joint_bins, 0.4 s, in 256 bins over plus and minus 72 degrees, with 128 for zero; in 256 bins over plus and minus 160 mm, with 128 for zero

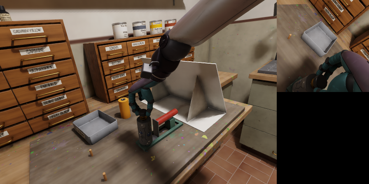R joints 0 6 1 116 24 24 -37, 494 56 1025, -1 -1 -100, 95 32 -1, 21, tips 15 27 124, 25 63 126, 6 64 124, -10 43 56, -22 42 51. Torso joints 657. Base. Camera 164 295 1266, 76 -53 -38, -61 -79 -11

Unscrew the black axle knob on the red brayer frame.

153 146 146 107 136 173 59 18 128 128 128 128 128 128 128 128 128 128 128 128 128 128 128 128 128 128 128
